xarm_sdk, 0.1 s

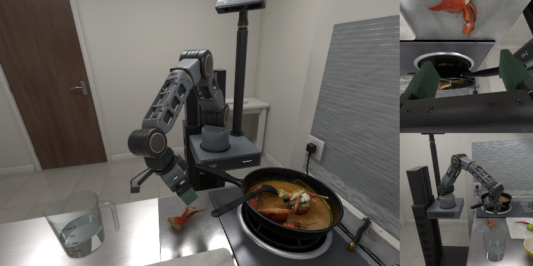R 444 -217 130, -12 43 -90, -96 -27 0, 94. Camera 913 -265 503, -90 20 -39, 22 97 -2
arm.set_servo_cartesian([444.3, -217.2, 129.8, -179.8, 26.4, -74.0])
arm.set_gripper_position(850)

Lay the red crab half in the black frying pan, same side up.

arm.set_servo_cartesian([444.0, -216.6, 127.3, -179.8, 26.5, -74.0])
arm.set_gripper_position(506)
